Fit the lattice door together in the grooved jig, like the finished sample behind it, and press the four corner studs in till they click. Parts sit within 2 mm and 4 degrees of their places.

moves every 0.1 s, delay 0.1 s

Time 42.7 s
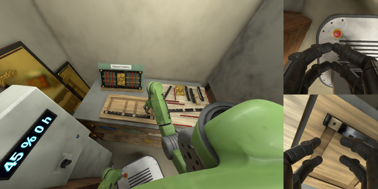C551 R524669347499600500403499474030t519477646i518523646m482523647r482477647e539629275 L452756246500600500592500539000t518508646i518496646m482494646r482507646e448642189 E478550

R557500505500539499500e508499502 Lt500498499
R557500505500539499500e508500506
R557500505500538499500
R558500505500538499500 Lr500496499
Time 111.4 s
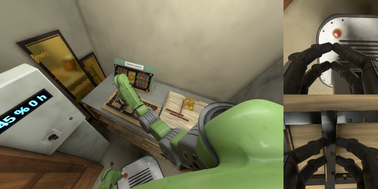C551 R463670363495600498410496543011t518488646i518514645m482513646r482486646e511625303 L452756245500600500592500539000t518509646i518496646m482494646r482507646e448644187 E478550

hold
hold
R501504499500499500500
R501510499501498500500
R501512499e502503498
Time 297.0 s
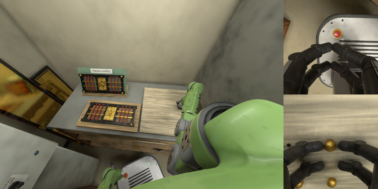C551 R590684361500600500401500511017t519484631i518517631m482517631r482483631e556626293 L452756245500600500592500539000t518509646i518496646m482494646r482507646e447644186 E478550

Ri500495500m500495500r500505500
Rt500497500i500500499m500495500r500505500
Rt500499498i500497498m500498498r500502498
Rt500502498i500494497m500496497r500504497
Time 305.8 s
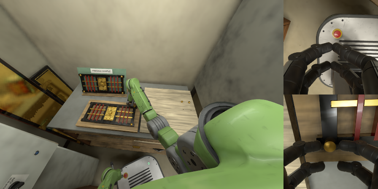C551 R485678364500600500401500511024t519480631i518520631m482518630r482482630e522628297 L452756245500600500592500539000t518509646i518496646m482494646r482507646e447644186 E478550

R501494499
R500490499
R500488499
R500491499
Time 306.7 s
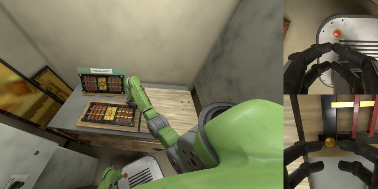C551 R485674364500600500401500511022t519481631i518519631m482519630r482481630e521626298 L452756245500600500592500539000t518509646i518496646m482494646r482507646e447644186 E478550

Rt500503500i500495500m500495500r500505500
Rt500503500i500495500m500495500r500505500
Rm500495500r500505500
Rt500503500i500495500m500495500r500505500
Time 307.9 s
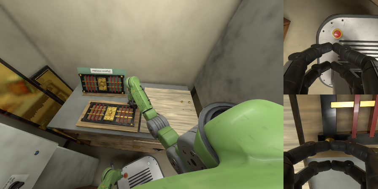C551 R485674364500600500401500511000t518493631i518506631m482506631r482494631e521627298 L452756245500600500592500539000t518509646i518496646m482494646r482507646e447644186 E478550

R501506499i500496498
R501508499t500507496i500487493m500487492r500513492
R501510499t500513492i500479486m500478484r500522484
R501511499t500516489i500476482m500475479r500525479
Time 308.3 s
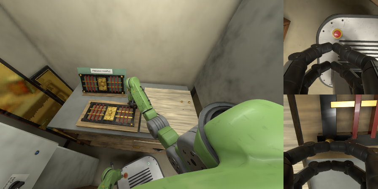C551 R484676364500600500401500511000t518493629i518505629m482506631r482495631e521627298 L452756246500600500592500539000t518509646i518496646m482494646r482507646e447644187 E478550

R501512500
R501513500t500516490
Ri500477485m500476481r500524481
hold
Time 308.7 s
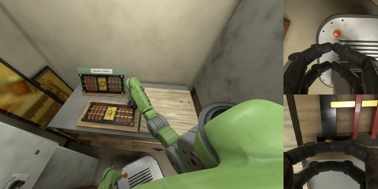C551 R484676365499600500401499511000t518494627i518504628m482505630r482495630e521628299 L452756246500600500592500539000t518509646i518496646m482494646r482507646e447645187 E478550

hold
R501506499e501498497 Le500501500
R501500499
R501495500i500477484
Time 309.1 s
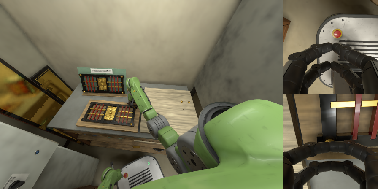C551 R484676364500600500401500511000t518495628i518504628m482505630r482495630e521627299 L452756246500600500592500539000t518509646i518496646m482494646r482507646e447644187 E478550

R502490500
R506489500t500510493i500483488m500482487r500518487
R513492500t500503498i500495496m500494495r500506495
R527494502t500492501i500509501m500508500r500492500
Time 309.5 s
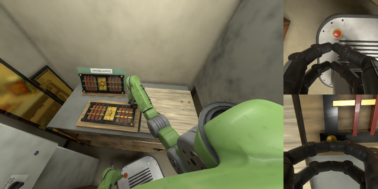C551 R486672364500600500401500511000t518494629i518504629m482505630r482495630e522625297 L452755245500600500592500539000t518509646i518496646m482494646r482507646e447644186 E478550

R540494506t500497501i500505501m500504500r500496500
R550495508t500493501i500509501m500508501r500492501
R554497508t501498501i500504501m500503501r500497501
R556499508t501493500i500508500m500508500r500492500
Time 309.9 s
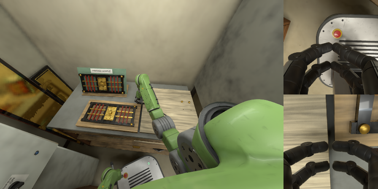C551 R506670367500600500401499511009t518487631i518512630m482512630r482488631e530625296 L452755245500600500592500539000t518509646i518496646m482494646r482507646e447644186 E478550

R556499508t500491500i500509500m500509500r500491500
R556500508t500492500
R556500508t500496500
R556500508
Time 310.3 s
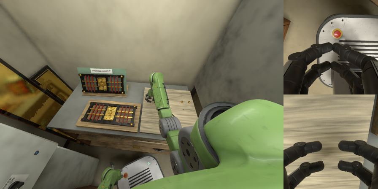C551 R529670371499600500401499511025t518479631i518520631m482520630r482480631e537624296 L452755245500600500592500539000t518509646i518496646m482494646r482507646e447644186 E478550

R556499508
R556499508
R555499508e518492511
R555499508e519491512
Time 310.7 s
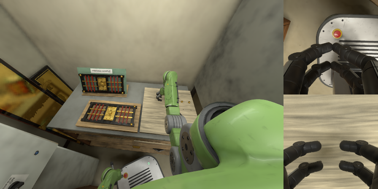C551 R552671375499600500401499511026t519479631i518521631m482521630r482479631e545622300 L452756245500600500592500539000t518509646i518496646m482494646r482507646e447644186 E478550

R555499508e520492513
R556500507e521493515
R555499508e523492515
R553499507e523490515
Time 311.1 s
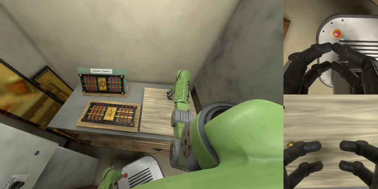C551 R572671378499600500401499511026t519479631i518521631m482521630r482479631e551620304 L452756245500600500592500539000t518509646i518496646m482494646r482507646e447644186 E478550

R549498507
R537498505
R524499503
R511499501
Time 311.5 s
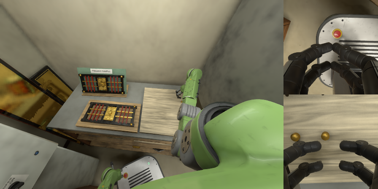C551 R590671381499600500401499511026t519479631i518521631m482521630r482479631e560616310 L452756245500600500592500539000t518509646i518496646m482494646r482507646e447644186 E478550

hold
hold
hold
hold
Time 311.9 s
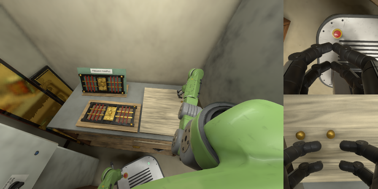C551 R592671381500600500401500511026t519479631i518521631m482521630r482479631e562615311 L452756245500600500592500539000t518509646i518496646m482494646r482507646e447644186 E478550

hold
R499499499
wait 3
R499504498
R499510498
R499517498500499500500
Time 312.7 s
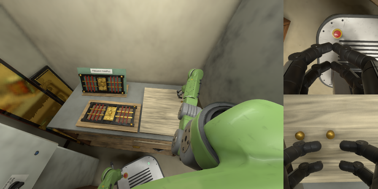C551 R592672381500600500401500511026t519479631i518521631m482521630r482479631e562616311 L452756245500600500592500539000t518509646i518496646m482494646r482507646e447644186 E478550

R499520499
R499520499
R500518499
R500513499
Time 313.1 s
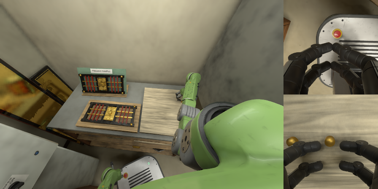C551 R592680381500600500400500510026t519479631i518521631m482521630r482479631e561619310 L452756245500600500592500539000t518509646i518496646m482494646r482507646e447644186 E478550

R500508499t500504500i500497500m500497500r500503500
R499504499t500506500i500492500m500492500r500505500
Ri500495500m500495500r500505500
R500500499t500504500i500495500m500495500r500505500
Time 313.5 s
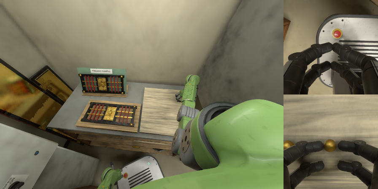C551 R592684381500600500400500510016t519484631i518516631m482516631r482483631e561621310 L452756245500600500592500539000t518509646i518496646m482494646r482507646e447644186 E478550

Rt500498500i500499500m500495500r500505500
Rm500499500r500501500
Rt500500499i500496498m500498498r500502498
Rt500505498i500491497m500494497r500506497
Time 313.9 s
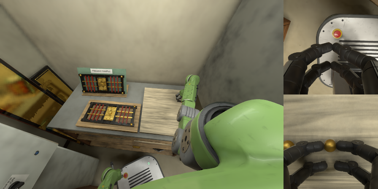C551 R592684381500600500400500510016t519483630i518515630m482513630r482486630e562621310 L452756245500600500592500539000t518509646i518496646m482494646r482507646e447644186 E478550

Rt500506497i500490496m500492496r500508496
hold
R499496499t500506497i500491496m500496498r500505498
R499492499
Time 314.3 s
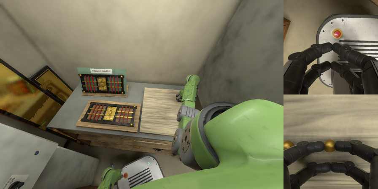C551 R592684381500600500400500510013t519484630i518513630m482506627r482493627e561621310 L452756245500600500592500539000t518509646i518496646m482494646r482507646e447644186 E478550

R500485499
R500480499t500506498
R499476499
R497476499
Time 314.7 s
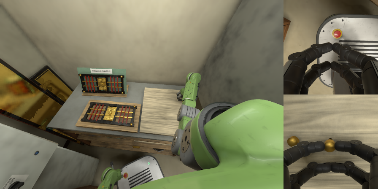C551 R592678381500600500400500510013t519485630i518513630m482506627r482493627e561619310 L452756245500600500592500539000t518509646i518496646m482494646r482507646e447644186 E478550

R489478498
R479482497
R464487496
R452491495
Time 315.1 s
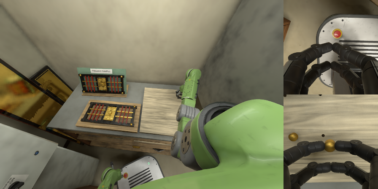C551 R586670381500600500400500510013t519485631i518513630m482506627r482493627e559617309 L452756245500600500592500539000t518509646i518496646m482494646r482507646e447644186 E478550

R444495494
R442497494
R441499494
R442500494
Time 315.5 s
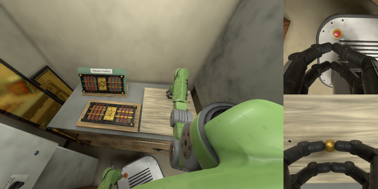C551 R560668378501600500400501510013t519485631i518513630m482506627r482493627e548620303 L452756245500600500592500539000t518509646i518496646m482494646r482507646e447644186 E478550

R443500494e480501493 Le500501500
R443500494
R442499494
R442499494
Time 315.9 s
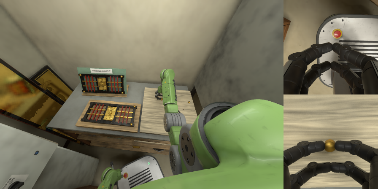C551 R536668376501600500400501510013t519485631i518513630m482506627r482493627e539621300 L452755245500600500592500539000t518509646i518496646m482494646r482507646e447644186 E478550

R442499494
R442499494
R443499494
R443499494
